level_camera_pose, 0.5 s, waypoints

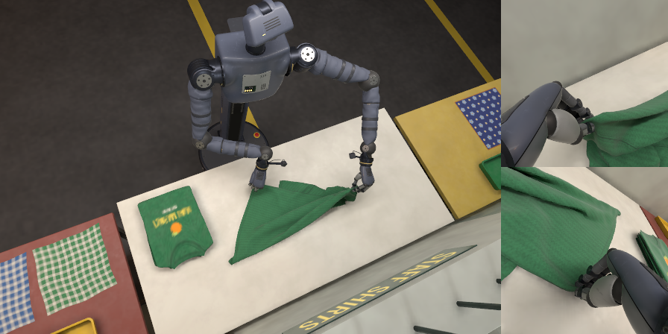R 215 1569 486, 0 100 0, -20 0 -98, 0, tips 16 39 125, 22 52 126, 3 52 125, -12 46 122, -28 49 109. L 690 1453 451, -23 91 -35, -34 26 90, 0, tips 15 -35 125, 22 -50 126, 2 -49 126, -13 -47 122, -27 -49 109. Base. Camera 1584, 10 93 35, 99 -11 0
R554892372500600500480500402000t500500500i500500500m500500500r500500500l500500500 L672863363477591465466526590000t500500500i500500500m500500500r500500500l500500500 B500500500

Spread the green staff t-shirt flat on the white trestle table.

R554886371499600501480501402000t503539479i496477489m501490495l500501500 Lt504463481i496522489m503512494
